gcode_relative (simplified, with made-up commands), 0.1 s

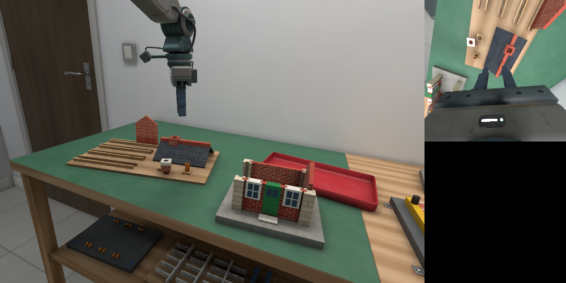R 629 309 166, 4 -2 -100, 32 95 -1, 30. Camera 361 -291 305, 50 80 -33, 85 -52 5

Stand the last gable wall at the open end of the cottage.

G91 G1 X-8.0 Y22.9 Z0.4 A0.2 B0.5 C-3.8 S30.5
